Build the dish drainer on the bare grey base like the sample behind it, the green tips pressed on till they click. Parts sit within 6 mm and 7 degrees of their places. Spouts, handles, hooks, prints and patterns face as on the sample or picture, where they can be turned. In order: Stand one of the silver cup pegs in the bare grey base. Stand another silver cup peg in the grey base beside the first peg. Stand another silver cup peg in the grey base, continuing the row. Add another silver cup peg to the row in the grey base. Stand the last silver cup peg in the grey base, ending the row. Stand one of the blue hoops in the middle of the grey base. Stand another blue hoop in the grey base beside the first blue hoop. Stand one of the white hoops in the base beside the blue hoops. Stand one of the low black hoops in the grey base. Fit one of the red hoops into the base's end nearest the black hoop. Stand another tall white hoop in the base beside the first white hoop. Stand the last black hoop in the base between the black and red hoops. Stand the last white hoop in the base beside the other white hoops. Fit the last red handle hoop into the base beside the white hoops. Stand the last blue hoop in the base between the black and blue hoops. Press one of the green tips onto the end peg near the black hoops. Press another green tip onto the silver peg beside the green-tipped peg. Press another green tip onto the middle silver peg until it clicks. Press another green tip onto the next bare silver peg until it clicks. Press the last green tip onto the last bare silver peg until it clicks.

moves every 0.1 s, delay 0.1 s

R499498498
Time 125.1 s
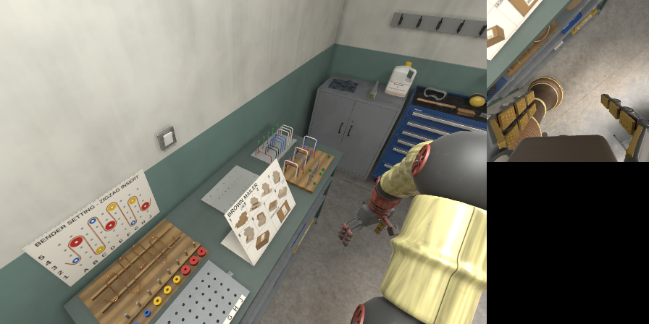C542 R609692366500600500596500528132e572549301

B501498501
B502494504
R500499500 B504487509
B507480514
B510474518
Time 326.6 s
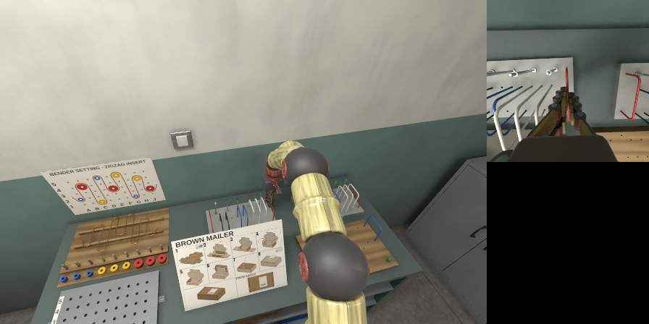C542 R534730434500600500596500527003e540596351

R501503497
R500504498
R500505498
R500505498
R500504498
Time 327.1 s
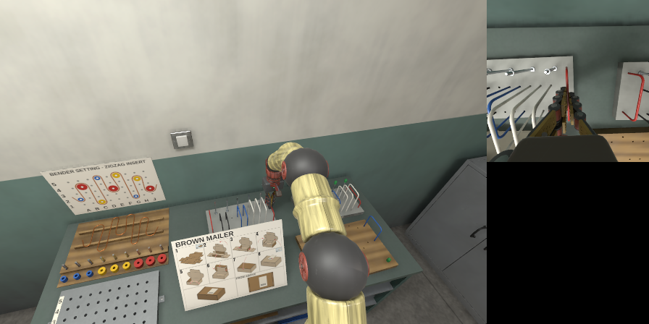C542 R534732434500600500596500527003e540597352

hold
hold
R500505497
R500509497
R500511496
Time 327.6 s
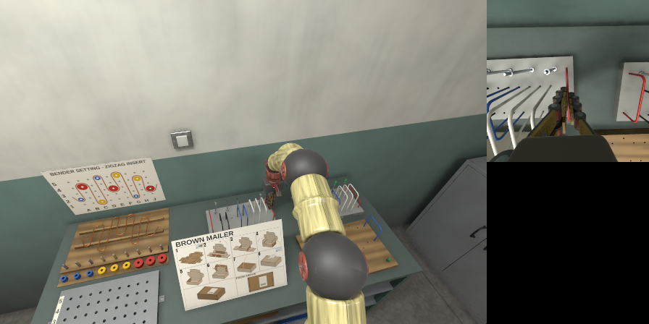C542 R534733434500600500596500527003e540598353

R500513496
R500515495
R500514495
R500510495
hold
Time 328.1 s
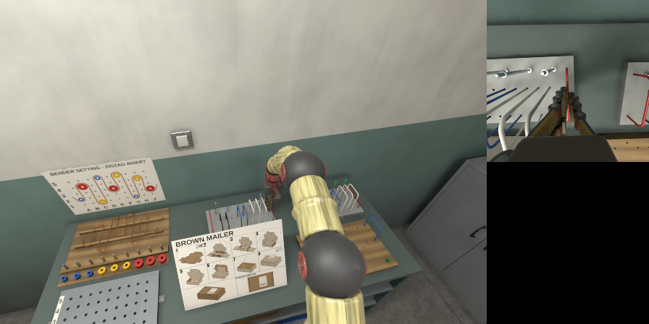C542 R534737434500600500596500527003e539600354

hold
R500503497499500500510
R500498498499500500507
R500497498
hold
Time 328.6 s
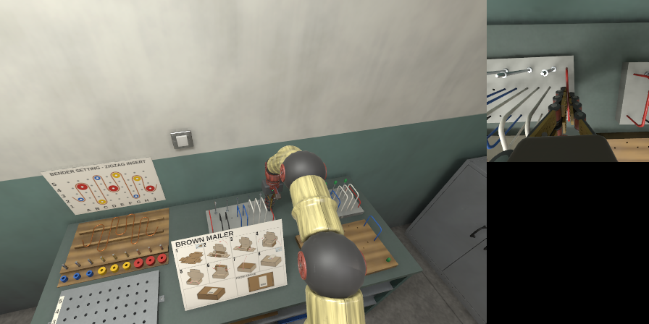C542 R534737434500600500596500527004e539600353

hold
hold
hold
hold
hold
R500488499500500500503
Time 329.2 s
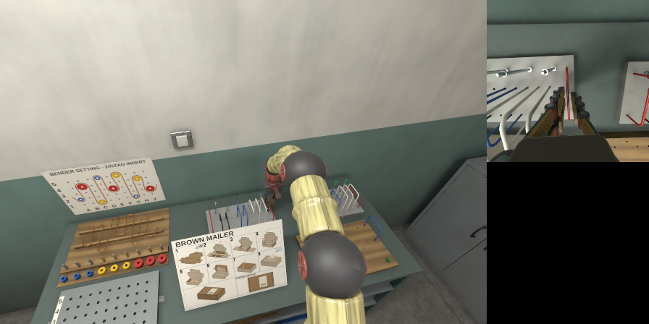C542 R534736433500600499596500527013e540600353

R501475499
R506461498
R514455494
R529461492
R543475488500500500500
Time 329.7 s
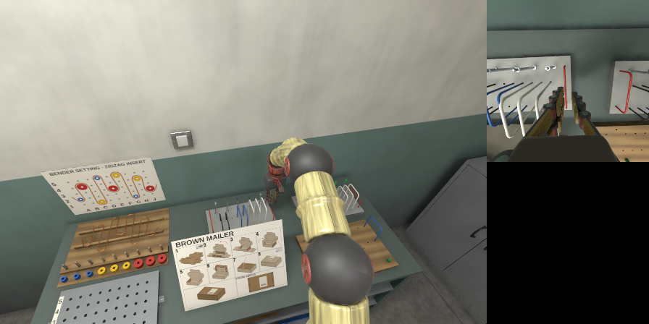C542 R537723432500600500596500527016e542590348

R552488486
R555494486
R555497485
R554497485
R553497484
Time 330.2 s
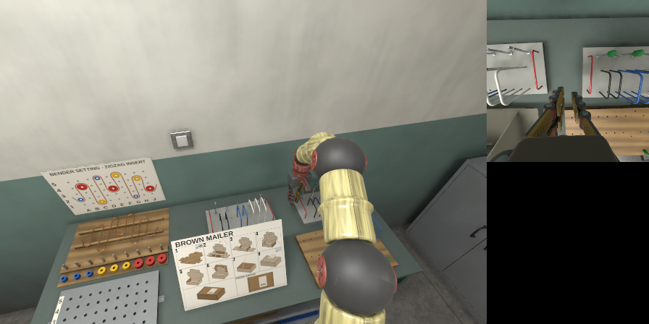C542 R563716427500600500596500527016e555582344

R553497484
R553496485
R553497485
R553497485
R553497485
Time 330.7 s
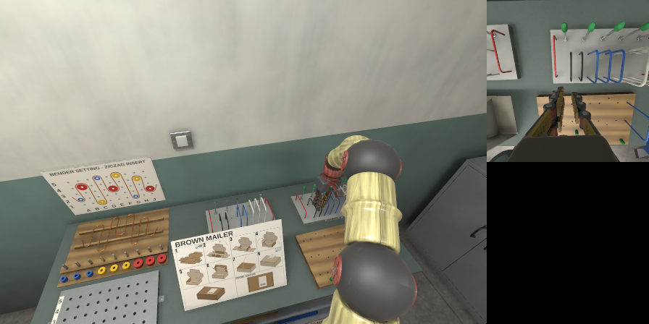C542 R593715420500600500596500527016e570581340

R553497485
R553498484
R553498484
R553497485
R553498485
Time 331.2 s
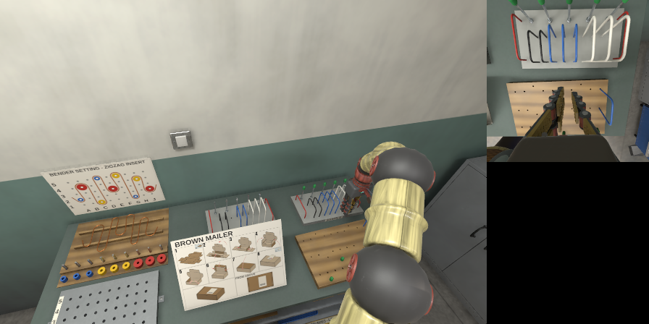C542 R622715413500600500596500527016e585584336

R551498485
R545500487
R537502489
R526504492
R515504495
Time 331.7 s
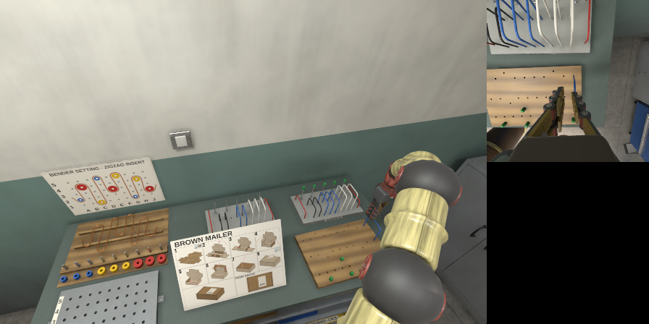C542 R647716406499600499596501527016e598590333

R505503496
hold
hold
hold
hold
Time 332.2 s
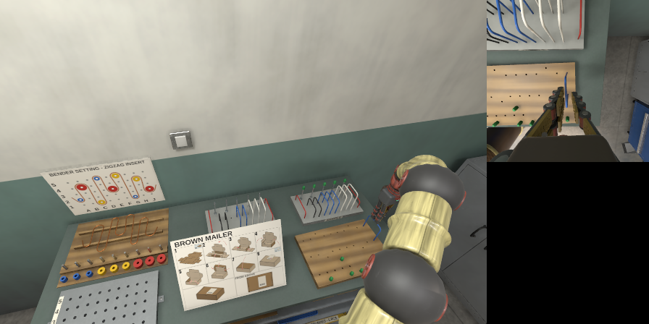C542 R652717405500600499596500527016e601592333

hold
R499498499
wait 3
R498506498
R498513497
R499515497
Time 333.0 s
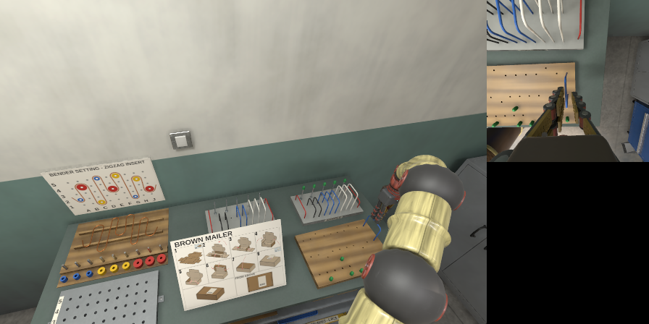C542 R652719406500600500596500527016e601592333

R500510499
R499504499
hold
R499497498
hold
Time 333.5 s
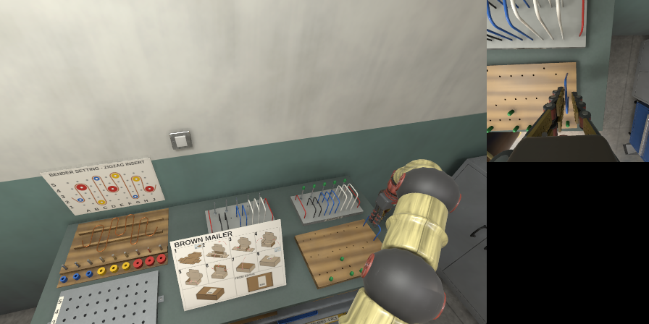C542 R652724405500600499596500527016e601596334

R500498499500500500484
hold
hold
hold
hold
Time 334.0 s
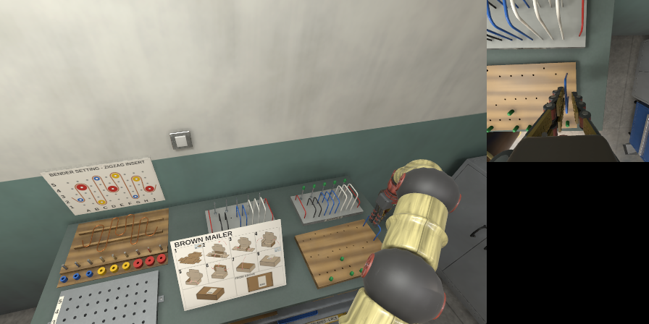C542 R652724405500600499596500527015e601596334

hold
hold
hold
hold
hold
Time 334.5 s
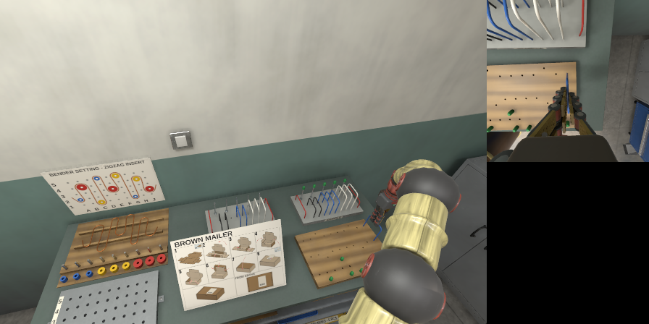C542 R652724405500600499596500527003e601596334

hold
hold
R499488498
R498476499
R493462499
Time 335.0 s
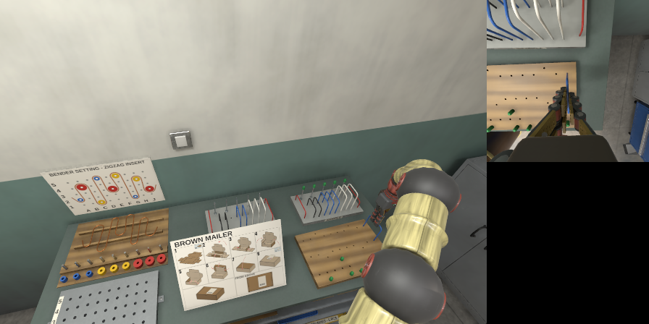C542 R652723405500600499596500527003e601595334

R484456499
R470459501
R456469503
R449480503
R447485504
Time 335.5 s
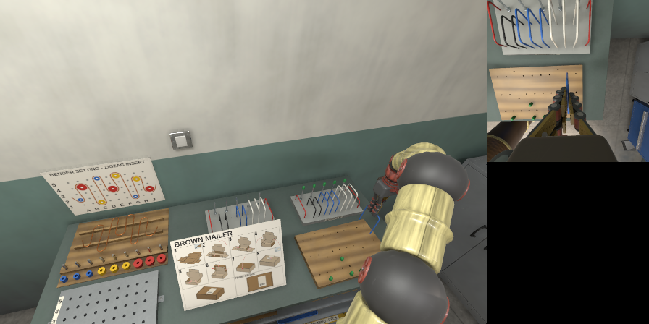C542 R640704406501600500596499527003e592580330

R446488503
R446488503
R446488503
R445488503
R445488503
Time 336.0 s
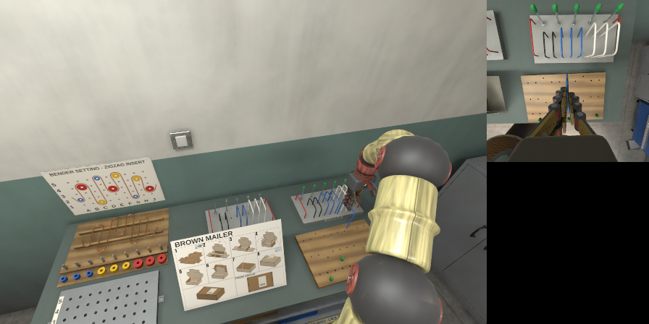C542 R611698408501600500596499527003e577569328

R446488503
R446488503
R446488504
R446489503
R446488503
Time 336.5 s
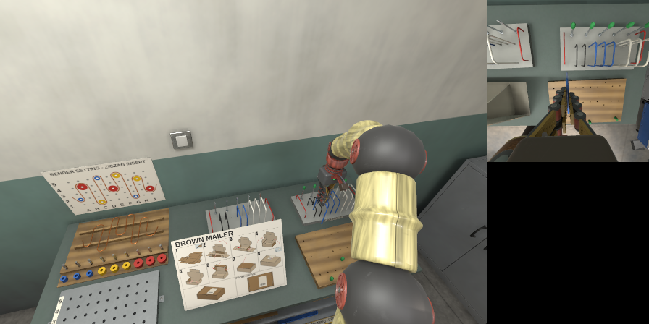C542 R582692410501600500596499527003e562563326

R446489503
R446488503
R446488503
R446488503
R446488503
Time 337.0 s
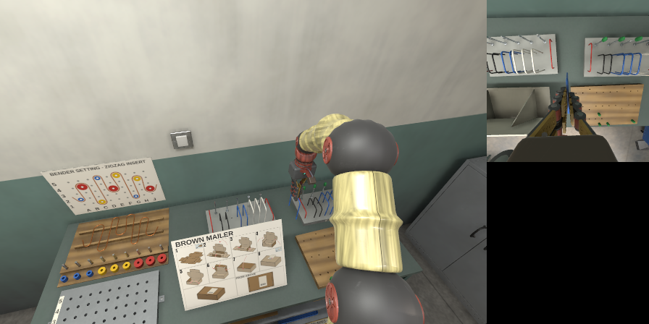C542 R554687412501600500596499527003e549559324

R446488504
R446488504
R446489503
R447489503
R447489503
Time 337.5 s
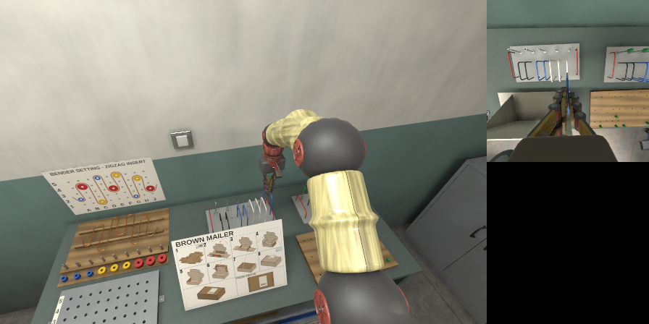C542 R525681413501600500596499527003e537559324

R447490503
R447493504
R450503503
R456515503
R473533501
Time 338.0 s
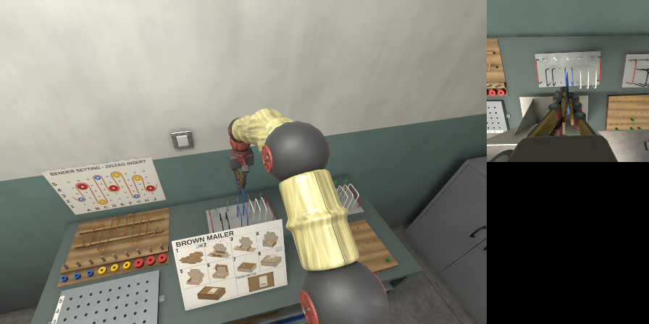C542 R496679415501600500596499527003e524562326

R490547500
R500553499
R503551499
R504545498
R503538498
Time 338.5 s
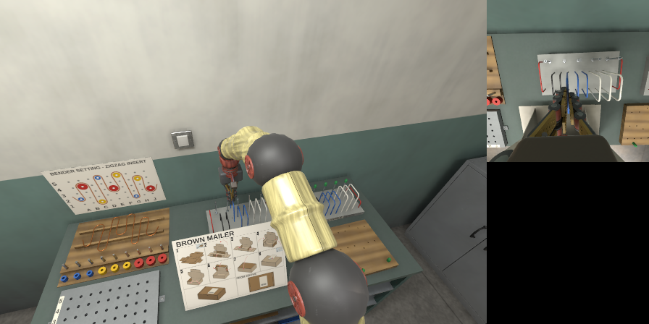C542 R488703416500600499596500527003e518575334

R503527499
R502517499
R502507498
R502501499
hold
